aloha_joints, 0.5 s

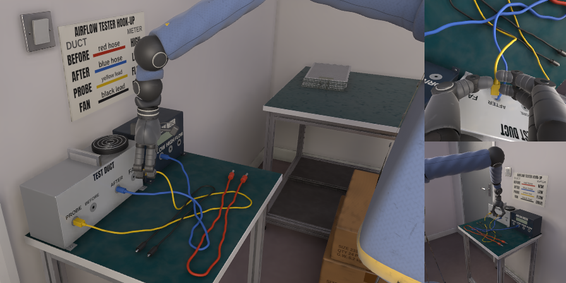R joints 102 11 -123 88 -57 12 41, 814 45 111, 2 5 -100, -60 80 3, 7, tips 0 -15 158, 15 10 158, -15 18 161. Torso joints 748. Camera 17 696 685, 59 -69 -42, -76 -65 1
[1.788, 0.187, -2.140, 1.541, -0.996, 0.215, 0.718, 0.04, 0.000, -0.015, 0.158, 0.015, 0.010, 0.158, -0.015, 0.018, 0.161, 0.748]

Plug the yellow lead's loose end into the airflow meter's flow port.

[1.803, 0.343, -2.185, 1.557, -0.986, 0.218, 0.692, 0.00, 0.000, -0.009, 0.155, 0.015, 0.009, 0.157, -0.015, 0.008, 0.157, 0.749]
